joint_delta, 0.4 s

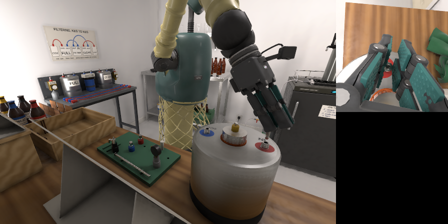R joints 142 -4 -7 94 58 -27 105, 919 -197 1071, 53 25 -81, 43 -90 1, 13. Torso joints 608. Camera 1137 -520 1219, -88 28 -38, 31 95 -1

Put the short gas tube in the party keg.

R499501500500501501497494
